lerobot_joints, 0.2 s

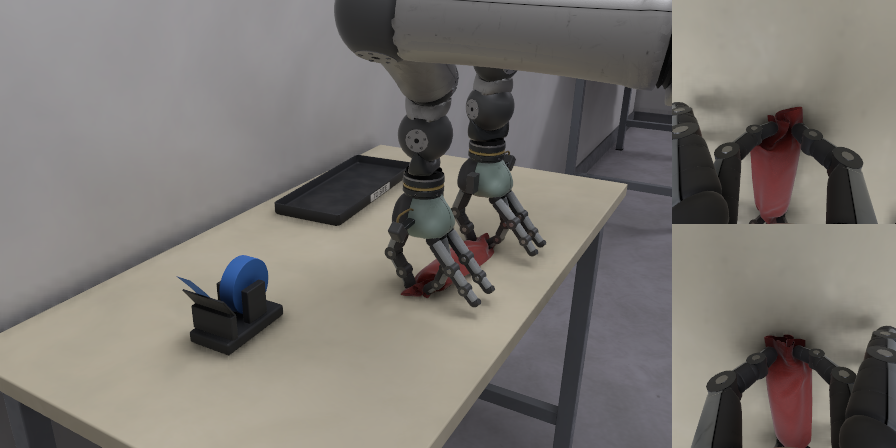R joints 96 18 -118 88 -64 6 -27, 549 -97 18, 1 -1 -100, -99 -13 -1, 17, tips 0 -17 144, 23 99 133, 0 17 146, -23 102 129. L joints 96 22 -116 94 -65 3 -10, 526 107 18, 0 0 -100, 99 14 0, 15, tips 0 18 144, 23 -100 131, 0 -15 146, -23 -101 131. Torso joints 710. Base. Camera -31 864 510, 64 -66 -39, -72 -69 -2
{"right_j1.pos": 96.3, "right_j2.pos": 17.7, "right_j3.pos": -117.9, "right_j4.pos": 88.5, "right_j5.pos": -64.4, "right_j6.pos": 5.8, "right_j7.pos": -26.7, "right_grip.pos": 13, "right_thumb_x.pos": 0.0, "right_thumb_y.pos": -17.1, "right_thumb_z.pos": 144.4, "right_index_x.pos": 23.0, "right_index_y.pos": 98.8, "right_index_z.pos": 132.5, "right_middle_x.pos": 0.0, "right_middle_y.pos": 17.4, "right_middle_z.pos": 146.1, "right_ring_x.pos": -23.0, "right_ring_y.pos": 102.2, "right_ring_z.pos": 129.4, "left_j1.pos": 95.6, "left_j2.pos": 21.6, "left_j3.pos": -116.1, "left_j4.pos": 94.3, "left_j5.pos": -65.4, "left_j6.pos": 3.1, "left_j7.pos": -9.5, "left_grip.pos": 12, "left_thumb_x.pos": 0.0, "left_thumb_y.pos": 18.2, "left_thumb_z.pos": 144.2, "left_index_x.pos": 23.0, "left_index_y.pos": -100.3, "left_index_z.pos": 131.3, "left_middle_x.pos": 0.0, "left_middle_y.pos": -14.7, "left_middle_z.pos": 146.4, "left_ring_x.pos": -23.0, "left_ring_y.pos": -101.2, "left_ring_z.pos": 130.5, "t1.pos": 709.9, "forward.pos": 0.0, "left.pos": 0.0, "turn_left.pos": 0.0}

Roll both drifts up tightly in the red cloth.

{"right_j1.pos": 96.2, "right_j2.pos": 17.4, "right_j3.pos": -118.1, "right_j4.pos": 87.7, "right_j5.pos": -64.4, "right_j6.pos": 6.2, "right_j7.pos": -27.2, "right_grip.pos": 8, "right_thumb_x.pos": 0.0, "right_thumb_y.pos": -13.1, "right_thumb_z.pos": 145.4, "right_index_x.pos": 23.0, "right_index_y.pos": 102.5, "right_index_z.pos": 128.9, "right_middle_x.pos": 0.0, "right_middle_y.pos": 13.4, "right_middle_z.pos": 147.1, "right_ring_x.pos": -23.0, "right_ring_y.pos": 102.4, "right_ring_z.pos": 129.5, "left_j1.pos": 95.6, "left_j2.pos": 21.4, "left_j3.pos": -116.2, "left_j4.pos": 93.6, "left_j5.pos": -65.5, "left_j6.pos": 3.5, "left_j7.pos": -10.0, "left_grip.pos": 6, "left_thumb_x.pos": 0.0, "left_thumb_y.pos": 15.2, "left_thumb_z.pos": 145.2, "left_index_x.pos": 23.0, "left_index_y.pos": -103.1, "left_index_z.pos": 128.6, "left_middle_x.pos": 0.0, "left_middle_y.pos": -9.7, "left_middle_z.pos": 146.4, "left_ring_x.pos": -23.0, "left_ring_y.pos": -103.4, "left_ring_z.pos": 128.9, "t1.pos": 709.6, "forward.pos": 0.0, "left.pos": 0.0, "turn_left.pos": 0.0}
